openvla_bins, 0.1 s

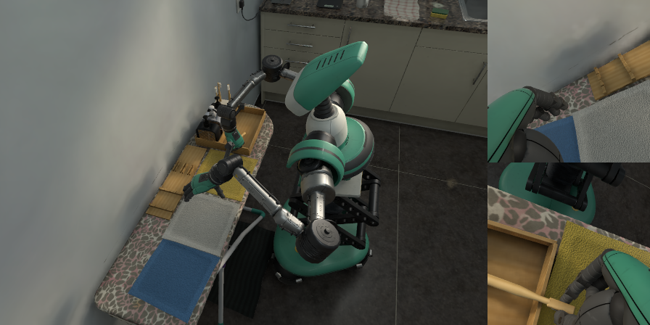R -58 -78 1478, -35 33 88, 71 71 2, 0, tips 15 35 124, 16 56 126, 7 45 63, -10 41 57, -22 41 51. L -134 113 1104, 4 64 76, 99 7 -12, 96, tips 15 12 123, 21 -106 124, 4 -107 125, -13 -107 122, -28 -105 102. Base. Camera 1903, -5 -65 -76

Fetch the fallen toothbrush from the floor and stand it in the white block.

128 125 124 128 128 128 0 128 128 128 128 128 128 128 128 128 127 129 127 128 128 128 128 128 128 128 128 128 255 128 128 128 128 128 128 128 128 128 128 128 128 128 128 128 128 128 128
